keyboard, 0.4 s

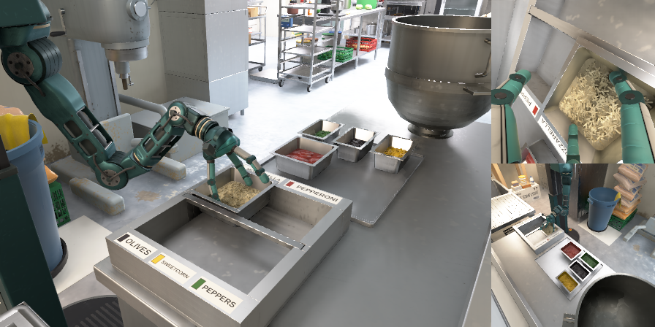R -14 481 806, 46 82 -35, -65 57 50, 135, tips 0 -81 152, 64 37 158, -63 37 156. Base. Camera 1446, 0 46 89, 100 1 0

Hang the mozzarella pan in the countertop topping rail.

> f12 z13
